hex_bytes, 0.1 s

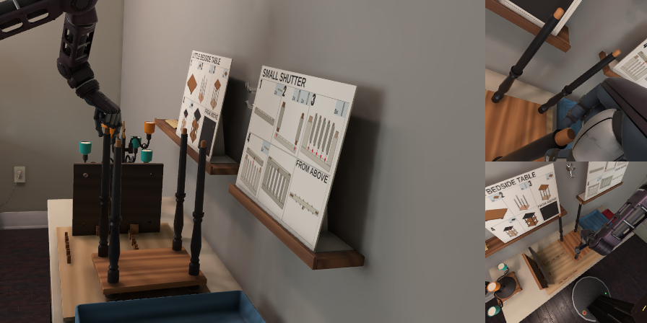R -343 292 1437, 0 100 0, 99 0 -11, 14, tips 12 22 105, 13 58 105, 5 38 53, -8 34 49, -18 34 43. Base. Camera 707, 2 23 97, 100 -9 0

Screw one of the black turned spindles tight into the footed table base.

7F97FF80080880957FD0B8008008008008008008008008258018008118047F4814800800800
